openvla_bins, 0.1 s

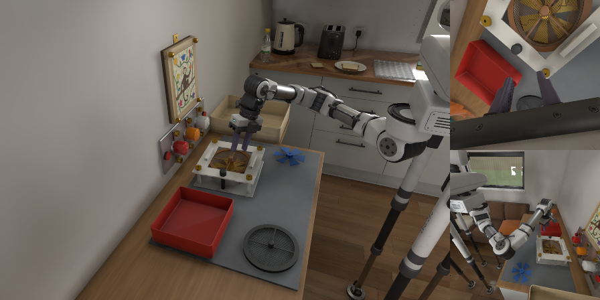R 51 -9 1048, -23 87 44, 79 -9 60, 40. Base. Camera 798, 0 -82 -57

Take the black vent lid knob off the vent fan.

116 139 135 129 161 137 92 128 128 128
